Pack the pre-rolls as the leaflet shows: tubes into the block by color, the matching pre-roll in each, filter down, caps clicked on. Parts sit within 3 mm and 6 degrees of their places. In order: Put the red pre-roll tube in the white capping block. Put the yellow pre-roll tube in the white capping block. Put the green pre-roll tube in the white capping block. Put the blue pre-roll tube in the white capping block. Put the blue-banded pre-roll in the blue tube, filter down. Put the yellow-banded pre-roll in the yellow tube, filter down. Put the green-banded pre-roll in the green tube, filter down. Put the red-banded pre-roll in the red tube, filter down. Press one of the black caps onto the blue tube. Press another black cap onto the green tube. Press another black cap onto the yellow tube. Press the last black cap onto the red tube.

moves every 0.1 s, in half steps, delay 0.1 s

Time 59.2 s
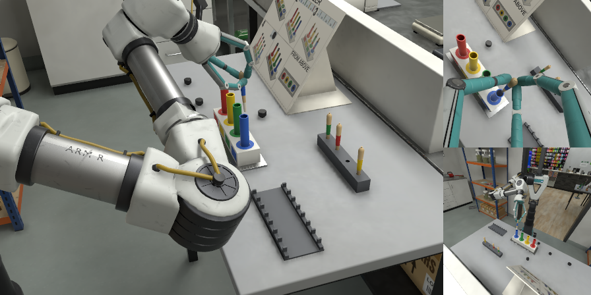C533 R506611488549572548570500429007t500484700i506502699m494503699e490600374

R498506501499500506500
R498514501499500510500
R498530501
R497542502
R496562500
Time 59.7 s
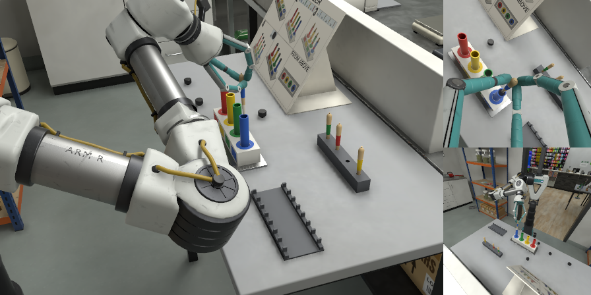C533 R506614488547574548570502429007t500484700i506502699m494503699e490600374

R497574502e484528470
R497574499
R497564499
R496552500
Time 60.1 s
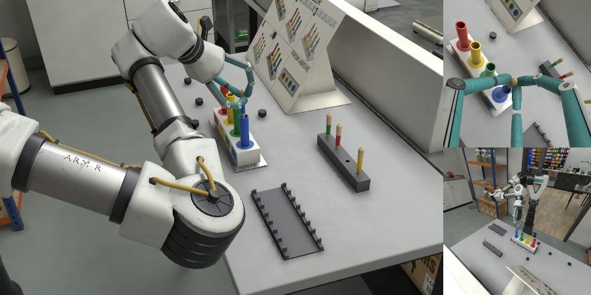C533 R506624488546575548570502429007t500484700i506502699m494503699e487605371

R496538500
hold
hold
hold
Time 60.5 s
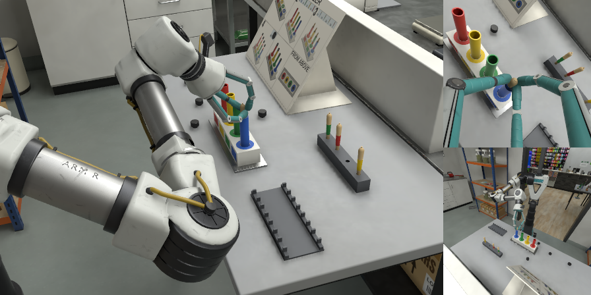C533 R506632488546575548570503429007t500484700i506502699m494503699e485608369

R498500501
hold
hold
Rt500496499i500501501m500501500
Rt500497499i499502502m501501501
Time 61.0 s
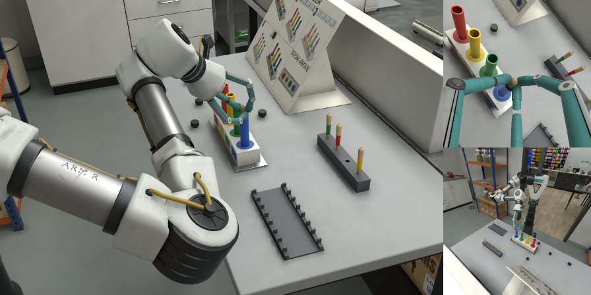C533 R506632488546575548570503429007t500484700i506502699m494503699e485608369

Rt500497499i498502501m501502501
Rt500495500i499501500m501501501
Rt500494500i500499499m501499499
Rt500494500
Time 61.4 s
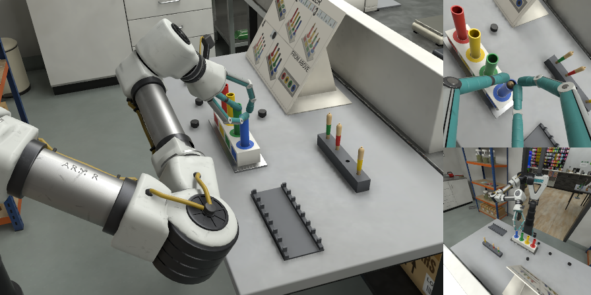C533 R506632488546575548570503429011t500479699i505504700m494505700e485608369

Rt500495500m500499499
hold
hold
hold
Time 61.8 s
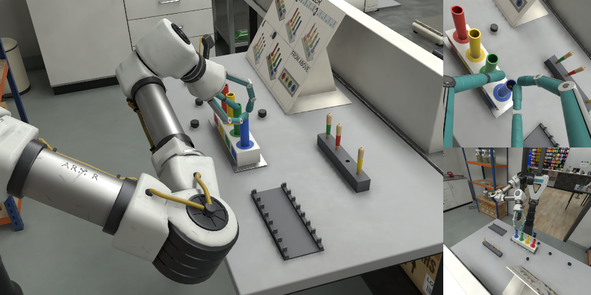C533 R506632488546575548570503429016t500471699i506503700m494503699e485608369

R504482495500502500500
R518470487500504500500
R546468468499510498500
R572478450499514498500e505472452
R596490435501518497500e502470435
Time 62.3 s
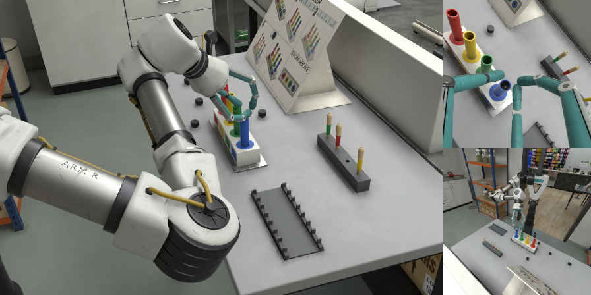C533 R509629486547575547569503427016t500471699i506503700m494503699e486607368

R606502428501518497500e497472428
R611512425500518496500e493476429
R614518426500518496500e492480434
R614522426500518496500e490482440
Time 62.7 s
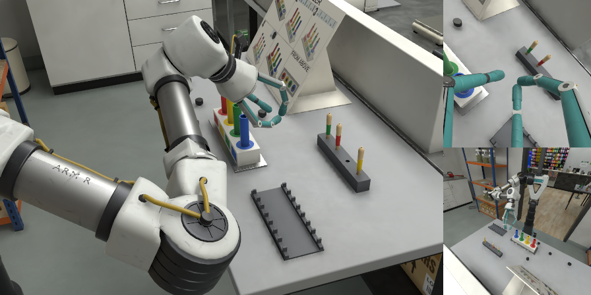C533 R526629475552574542561502421016t500471699i506503700m494503699e486603358

R615524428500518496500e490484447
R614526430501516497500
R612528434501516497500
R601528446501514497500
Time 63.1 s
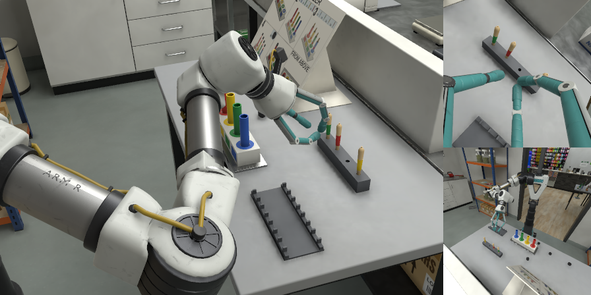C533 R545633463557573537554501416016t500471699i506503700m494503699e485600350

R583524459501512497500
R553516476
hold
hold
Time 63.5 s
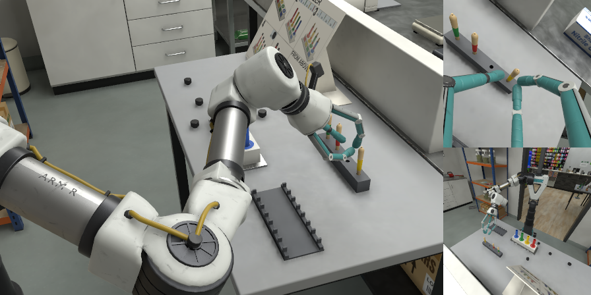C533 R559638456560573533548501412016t500471699i506503700m494503699e484600348

R499498498
hold
hold
R507510507499500498500
R517522513
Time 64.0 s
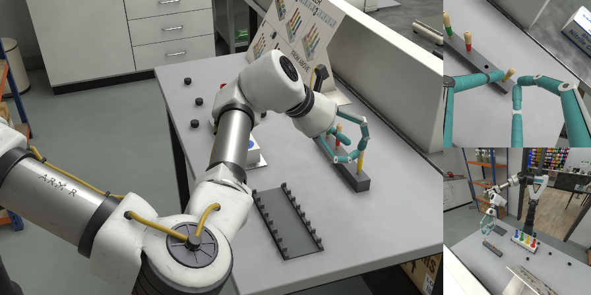C533 R561638455561572533547500412016t500471699i506503700m494503699e484600347

R523532518
R523532518501500497500e502510518
R515524516e502508518
R506514517
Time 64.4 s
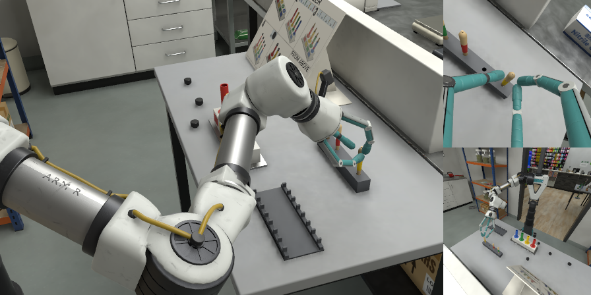C533 R564643457561572533547500412016t500471699i506503700m494503699e484602351

hold
R498502508500500500500
hold
hold
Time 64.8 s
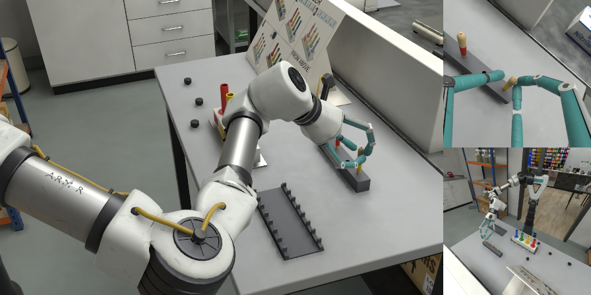C533 R566645459562572533547500412016t500471699i506503700m494503699e484603353

hold
Rt500503501
Rt500504501
Rt500504501
Rt500506500
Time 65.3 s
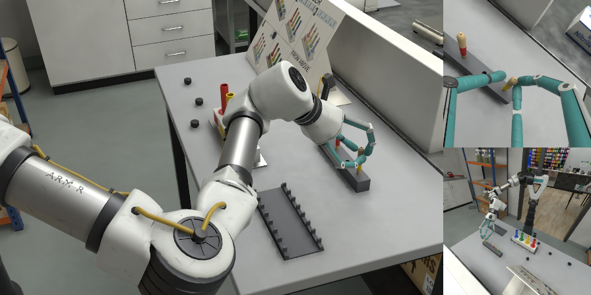C533 R566645459561572533547500412014t500475700i506503700m494503699e484603353

Rt500506500
Rt500507499
Rt500507499
Rt500507499
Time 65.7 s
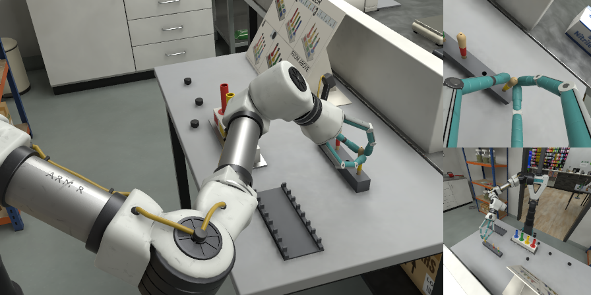C533 R566645459561572533547500412009t500482700i506503700m494504700e484603353

Rt500507499m501499500
Ri499498499m502497500
Ri498496499m503496500
Rt500505498i498494498m503494499
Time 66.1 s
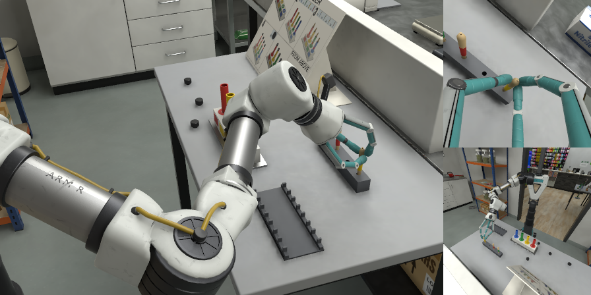C533 R566645459561572533547500412008t500485700i506505700m494505700e484603353

Ri497493498m503493498
Ri496493497m502493497
R497492499
R497474499
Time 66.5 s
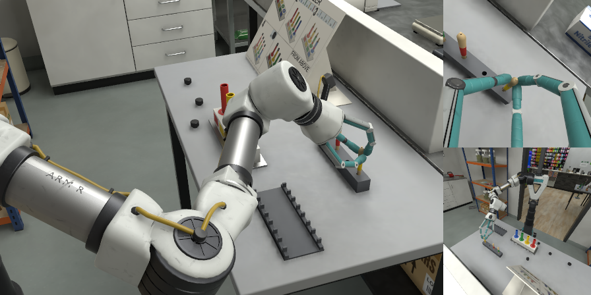C533 R566645459561572533547500412007t500483700i506502699m494502700e484603353

R496448500
R493416504500498500500
R483394511e518462503
R458396531500494500500
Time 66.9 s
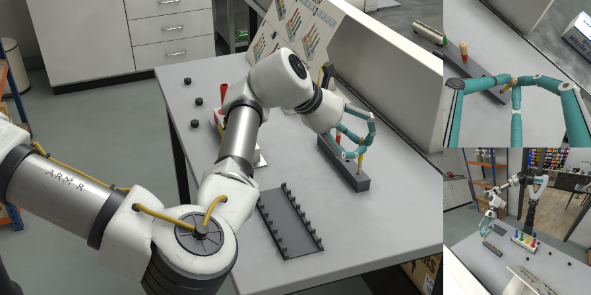C533 R565637460561572533548500412007t500483700i506502699m494502699e485601353

R430410554498490501500
R408430575498486501500
R397442584500486500500e513498551
R392452587500486500500e512502556
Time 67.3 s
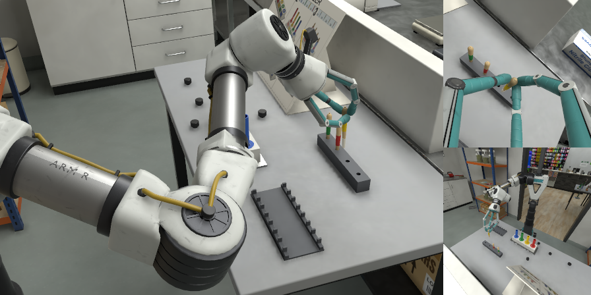C533 R555623468559572536553500415007t500483700i506502699m494502699e488597357

R390456588500488500500e512502564
R388462589500488500500e510504572
R389466591500488500500e507506576
R387468590500486500500e503506581
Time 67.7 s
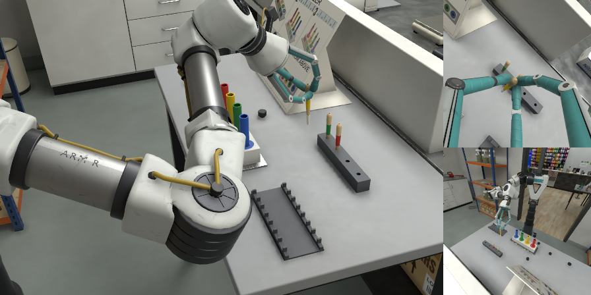C533 R538617482557572540558500419007t500483700i505502699m494502699e490598367

R387468590500486500500e502504586
R387472590500486500500e498504591
R387474590500488500500e496502592
R387480590498488501500e493502594
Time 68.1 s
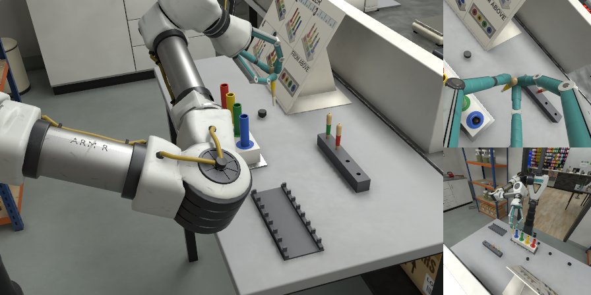C533 R521613497554572544564500423007t500483700i505502699m494502699e490599381

R390484588498488501500e489502592
R403494578500488500500e485504578
R422500563501490502500e485506559
R447502540
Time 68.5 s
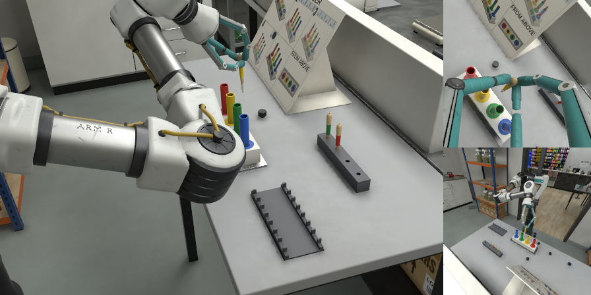C533 R504611510550572547569499427007t500483700i505502699m494502699e489599397

hold
hold
hold
hold
R493506500499500503500
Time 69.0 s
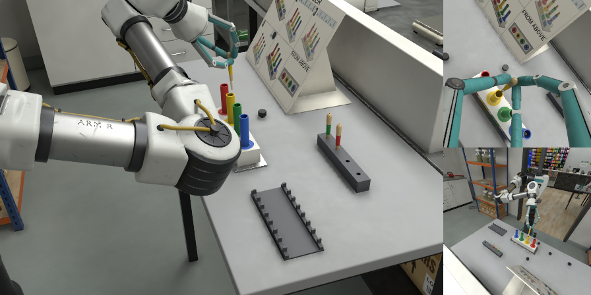C533 R500611514549572548570500429007t500483700i505502699m494502699e487600402

R491516501497500507500
R491532501
R493544500
R496562500
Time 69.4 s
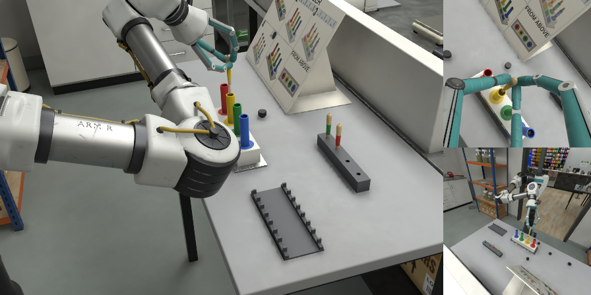C533 R499614514547574548570501429007t500483700i505502699m494502699e487601402

R497574499e490534473
R497576499e490532473
R497566499e491528475
R496552500e493522481
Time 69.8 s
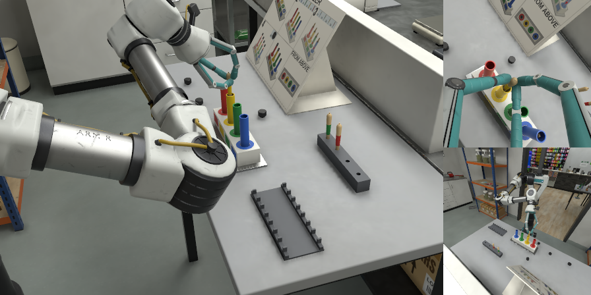C533 R499626514547575547570502429007t500483700i505502699m494502699e485606399

R496538500
R496522500
hold
hold
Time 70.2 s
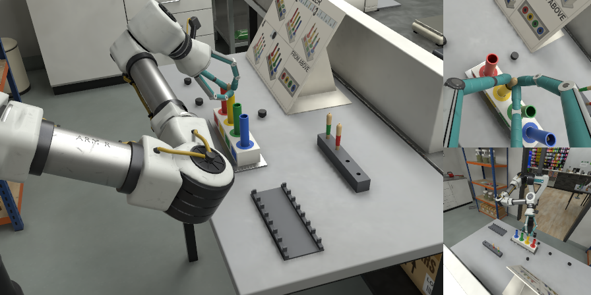C533 R499632514547575548570501429007t500483700i505502699m494502699e484609397

hold
hold
R498498501t500497499i500502502m501502501
Ri500503502m501503501
Ri499504502m502504501
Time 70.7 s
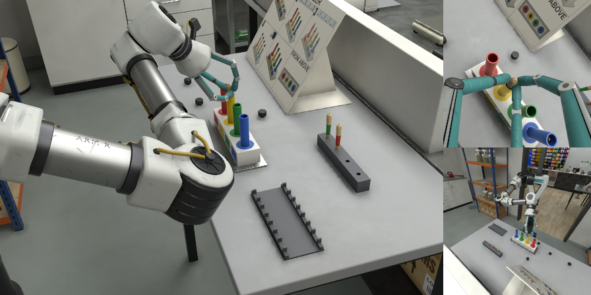C533 R499632514547575548570501429009t500482699i506503700m494503700e484609397

Rt500495500i499501500m501501500
Rt500494500i499499498m500499499
Rt500494500i500498498m500497499
Rt500494500i500498499
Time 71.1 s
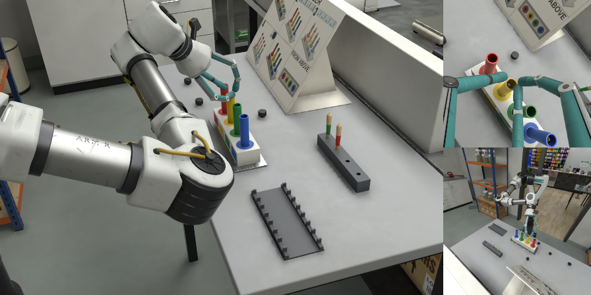C533 R499632514547575548570502429014t500475699i506505700m494505700e484609397

hold
hold
hold
R503484498
R515470490499502498500
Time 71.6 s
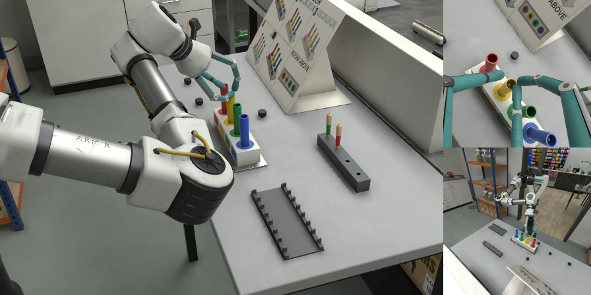C533 R499632514547575548570502429016t500471699i506503700m494503700e484609397

R544468477501504497500
R573476461501506497500
R596490449501506497500e518482434
R607502445501506497500e517482426
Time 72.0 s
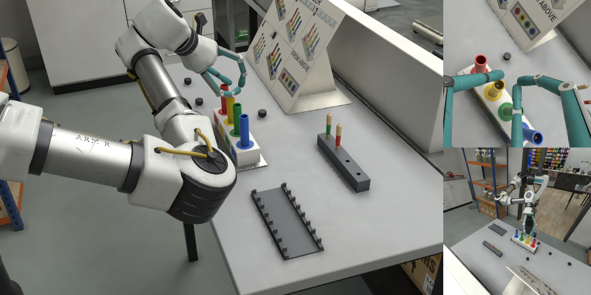C533 R504629511548574547569501428016t500471699i506503700m494503700e486607394

R615510442501506497500e513484423
R615516442501506497500e511486427
R616522444501506497500e507490432
R617524445501506497500e504490439
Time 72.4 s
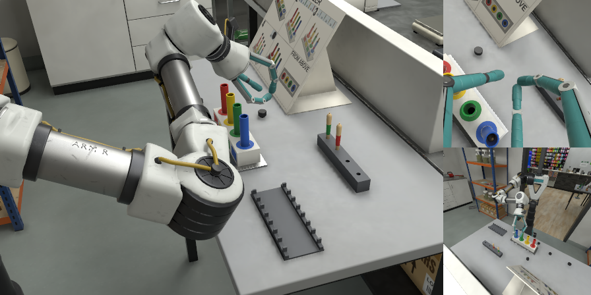C533 R522630502550573545567500425016t500471699i506503700m494503700e488605383

R616526448502506496500e502492447
R611528451e500492455
R596526461501504497500e500496469
R579522472501504497500e500498481
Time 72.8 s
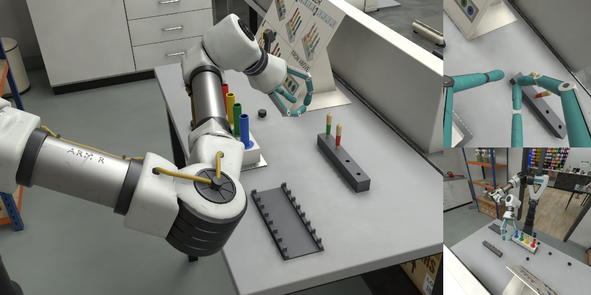C533 R541634494553573544564500423016t500471699i506503700m494503700e488603375

R550516485
R526508493
hold
hold
